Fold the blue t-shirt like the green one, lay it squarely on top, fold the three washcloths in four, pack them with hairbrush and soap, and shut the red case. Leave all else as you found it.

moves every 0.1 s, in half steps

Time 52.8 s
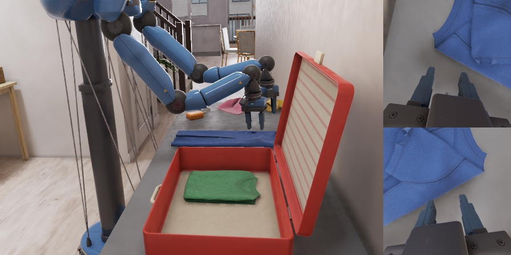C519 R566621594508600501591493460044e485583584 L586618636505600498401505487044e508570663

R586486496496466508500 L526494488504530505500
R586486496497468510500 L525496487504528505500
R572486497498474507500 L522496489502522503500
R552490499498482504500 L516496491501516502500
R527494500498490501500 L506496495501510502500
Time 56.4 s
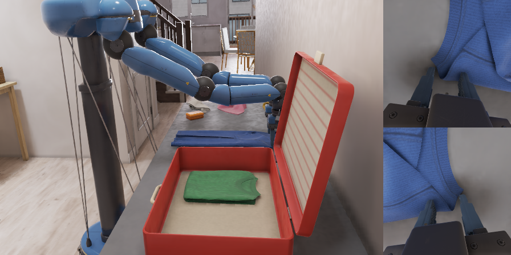C519 R588641592499600500599501488044e509573585 L593641632500600500401500512044e519571659

R499506498 L500508500
R500506500 L500508500
L500510500
R500506500
R500508500
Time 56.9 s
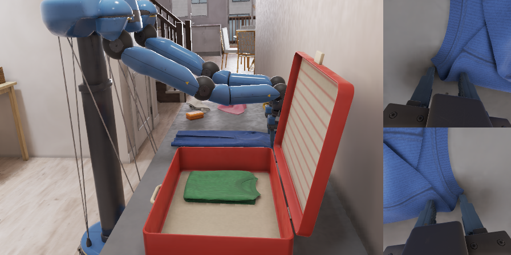C519 R588641592500600500599500488043e509573585 L593641632500600500401500512044e520569659

hold
hold
L500510500
hold
hold
R500508500500500500492 L500510500500500500492
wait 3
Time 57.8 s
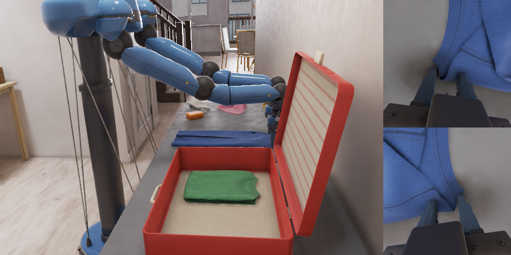C519 R587641592499600500599501488036e509573585 L593641632499600500401499512037e520569659

R503508500502500499492 L500510500499500498492
hold
R503508498500500500492 L503512500502500499492
hold
R503510498499500498492 L503512500500500500492
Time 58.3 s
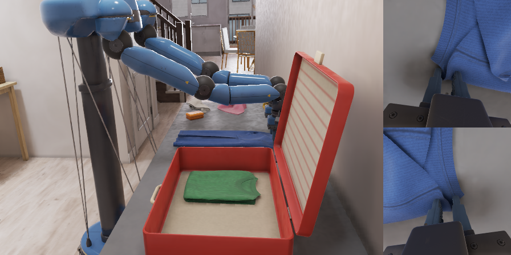C519 R587641592499600501599501488021e510572585 L593641632500600500401500512022e519569659

hold
R503510500500500500494 L501512502500500500494
hold
R502510499500500500497 L501514502500500500497
hold
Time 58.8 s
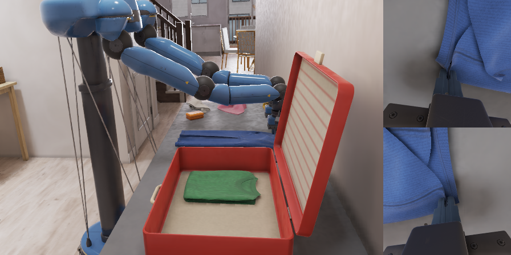C519 R588641592500600500599500488003e509573585 L593641632500600499401500513005e520569659

R500508500500500500497 L501514502500498500497
L501512502
R502510499
hold
hold
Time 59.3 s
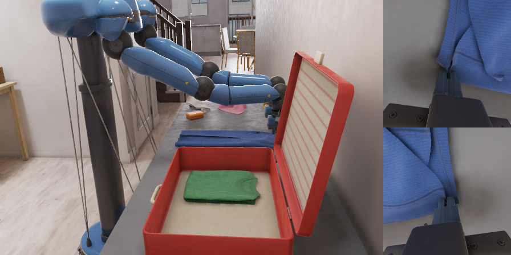C519 R588641592500600500599500488003e509573585 L593641632500600499401500512004e519569659

hold
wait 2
R500498500 L500502503502502499500
R497486500499500498500 L497488502502502496500
R496468501498500494500 L494470502501500494500
R491450502498500491500 L490452503501500492500
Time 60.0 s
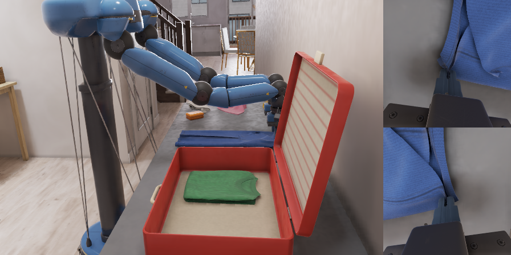C519 R588636592503600500599497488003e506578585 L593637632503600500401503513004e516576660

R487444502497500490500 L485444503501500487500
R485446503498500487500 L482446503499500486500
R485448503498500484500 L482450503498500484500
R484450502497500482500 L482450503498500484500
R480454503497500482500 L480452503498500484500
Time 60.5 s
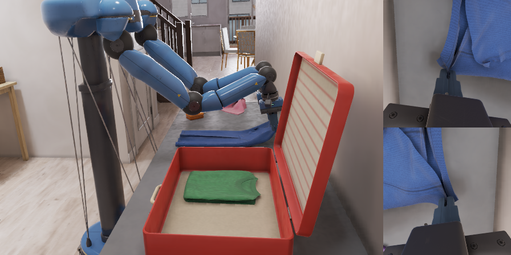C519 R583621593518598497598482488002e498588586 L588622633518598498402518512004e507587661

R475454503499500481500 L477454502499500481500
R474456505497500480500 L475456503499500478500
R472458506496500478500 L471458504498500477500
R469460505497500475500 L466460505497500475500
R466464505498500477500 L466464505496500478500
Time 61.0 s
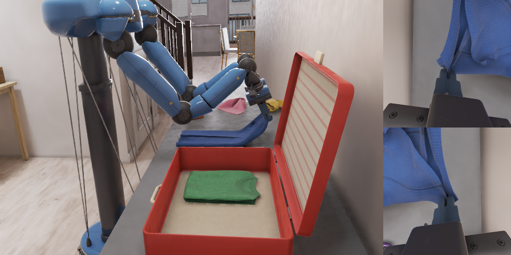C519 R575610595539592495591461489002e487598587 L580610634539592496409539512004e496597663

R470472503497500482500 L471472504497500482500
R477480502498500487500 L478480504499500486500
R490490503 L490490503
hold
hold
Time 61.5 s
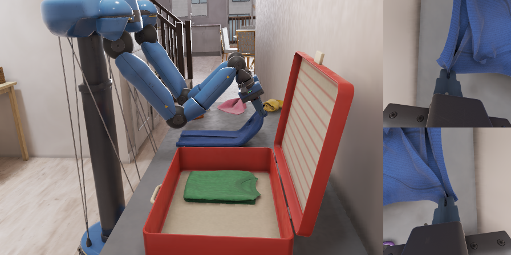C519 R571606595546589494588454489002e481602587 L576606635546588495412547511004e490602665

hold
hold
hold
hold
hold
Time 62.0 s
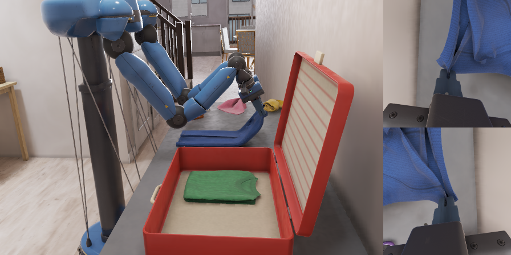C519 R571606595546589494588454489002e481602587 L576606635546589495412547511004e490602664

R488492501500500493500 L488492501498500494500
R477484502499500488500 L477484502497500490500
R471482504498500487500 L471480504498500487500
R472482506498500487500 L472480506498500487500
R472482506498500487500 L474482505498500487500
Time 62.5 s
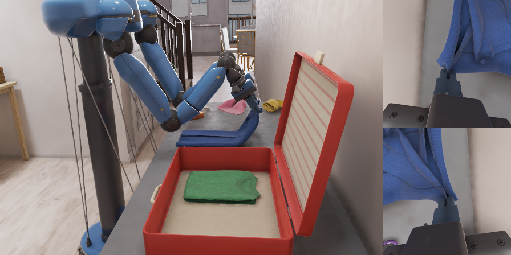C519 R565602596555583493582444490002e475605588 L570602636555583493418556510004e484605666

R476484505499500488500 L476484505497500490500
R487492502500500493500 L487490502498500494500
R496498501
L500500500
hold
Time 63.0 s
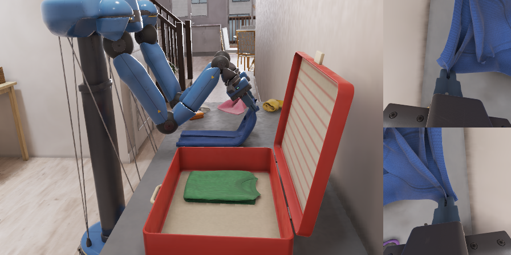C519 R562600596559581493580441490002e471607588 L567600636558581492420559510004e481607667

hold
hold
B497500500
B486500500
B471501500
B457501500
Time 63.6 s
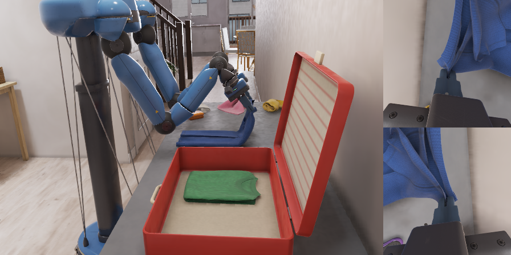C519 R558601597558581493581442490002e465607588 L563602637558581492419558510004e475607668

L487490502500500497500 B448502500
B445502500
B449501500
B458501500
B472501500
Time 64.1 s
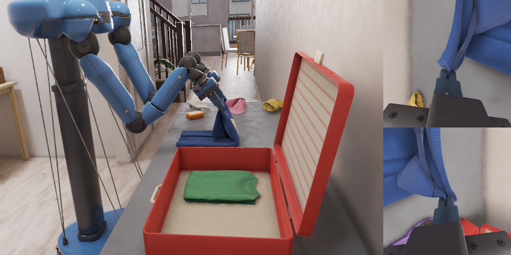C519 R527599602559580493580440490002e437607593 L532600641559580492420559510004e447607672

B487500500
hold
L507504500
hold
hold
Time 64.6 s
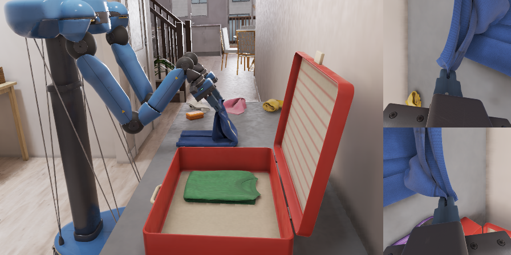C519 R526601602558581493580441490002e434607593 L531601641558581492420559510004e444607672

hold
hold
hold
hold
hold
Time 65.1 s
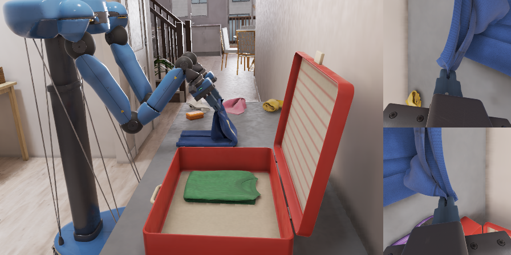C519 R525600602559581493580441490002e434607593 L530600642558581492420559510004e443607672

hold
hold
hold
R488502501 L488502501
R478506504 L478506504
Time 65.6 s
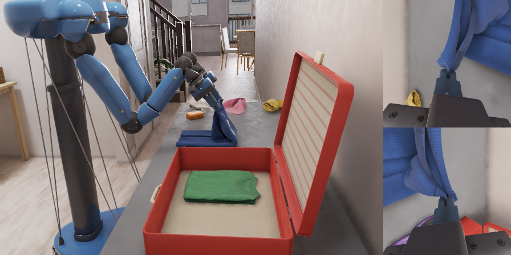C519 R524600602559581493580441490002e433608593 L529601642558581492420559510004e443608673

R465512506 L465510506
R456516508 L456516508500500497500
R454518509500500497500 L453520507
R456522508 L456522508
R459524505 L459524508
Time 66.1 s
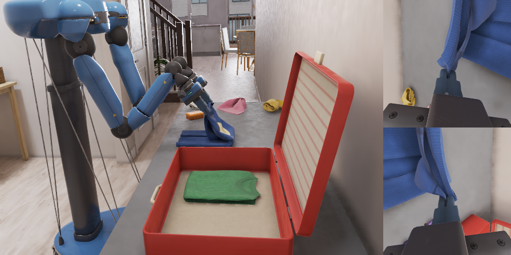C519 R513605604560580493579440490002e422612592 L518605644560580493421560510004e432612677

R462526506 L462526506
R463530507499500498500 L465530506500500497500
R465534506 L465532506
R466536505 L465534506
R469536505 L468538507
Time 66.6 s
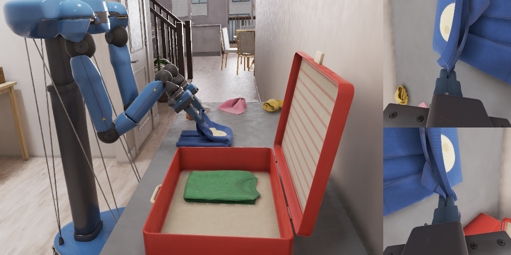C519 R503614606560579492579439491002e408616588 L508614645561579493421561510004e419616683

R469538505500500497500 L469540505499500498500
R471540504 L471538504
R472540503500500497500 L472538503500500497500
R474540505 L474540505499500496500
R474542505500500497500 L475542503
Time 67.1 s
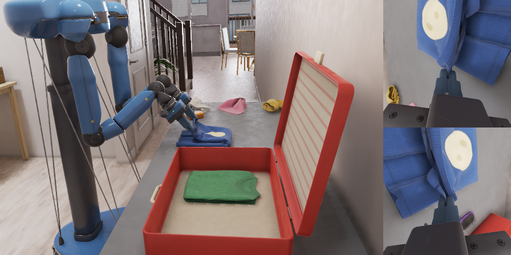C519 R495625607562578493578438490002e394617583 L500625647562578492423563510004e406617692

R478542504499500496500 L478540504500500497500
R482534503 L482534503500500497500
R487524502 L487524502
R493512500 L494512502499500498500
hold
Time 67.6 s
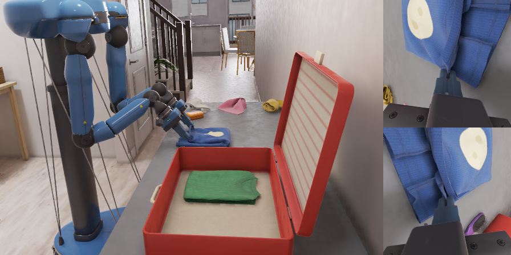C519 R491633608563577492576436491002e386616580 L496633647564577492424564509004e399616697

R502498499499500498500
hold
R500500500
hold
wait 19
R498502501500500497500 L497502500
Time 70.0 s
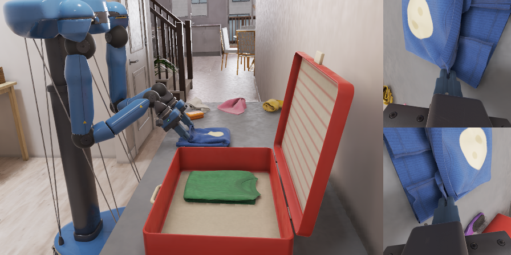C519 R491633607564577492576436491002e386616580 L496633647564577492424564509004e399616697

R496504501 L496504501500500497500
R494506502500500497500 L496506501
R494506502500500497500 L494506499499500496500
R496506501500500497500 L494506499
R496506501500500497500 L496504501500500497500
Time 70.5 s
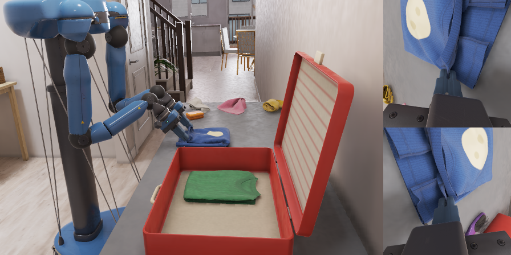C519 R490635608566575492574434491002e384616578 L494635647566575492426566509004e396616699

hold
R499500498499500498500
L500500500
R500500500
hold
R498500501500500500531 L498500501500500500530
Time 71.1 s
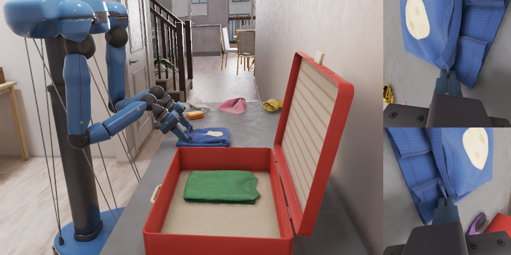C519 R489635608567574492574433491002e383616577 L494635647566574492426567509004e396616700

R494498502 L493500500
R488498501 L488500501
R480496503 L480498503
R474494502 L474496505
R472494503500500503500 L471494504
